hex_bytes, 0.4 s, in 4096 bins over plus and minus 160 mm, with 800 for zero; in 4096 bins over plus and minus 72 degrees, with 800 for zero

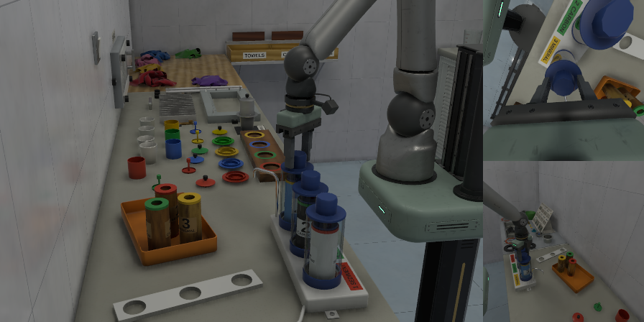R 131 452 1144, 0 100 0, -68 0 -74, 52. Base. Camera 660, 0 37 93, 100 0 0

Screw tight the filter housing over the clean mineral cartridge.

80080080080180174A868800800800
